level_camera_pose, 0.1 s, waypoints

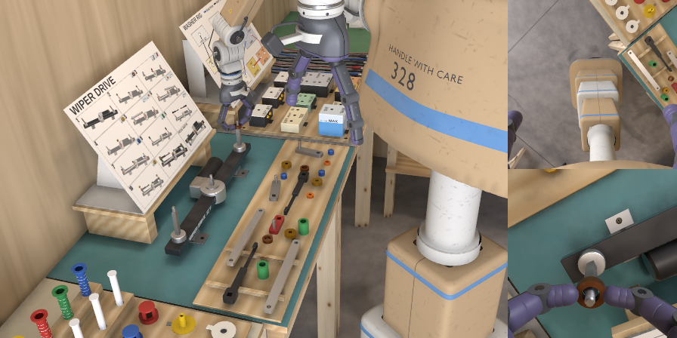R -104 804 1477, 2 100 1, -73 2 -68, 19, tips 0 -19 129, 0 16 130. L 69 389 738, 0 100 0, -54 0 84, 126, tips 0 75 146, 0 -74 147. Base. Camera 915, -4 54 84, 100 7 0
R474701619502600501427502432019t500500500i500500500 L517597435500600500446500584126t500500500i500500500 B500500500

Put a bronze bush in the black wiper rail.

R474712619500600500427500432004t500505498i500492497
